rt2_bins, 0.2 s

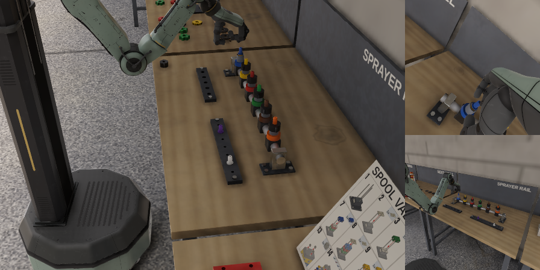R 652 133 952, 5 1 -100, 98 18 5, 26, tips 22 25 129, 22 88 131, 8 52 89, -13 48 80. Base. Camera 501 -1509 1685, 2 82 -58, 100 -3 -1

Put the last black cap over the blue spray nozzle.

0 94 144 126 127 131 134 194 128 128 128 128 128 128 128 128 128 128 128 128 128 128 128
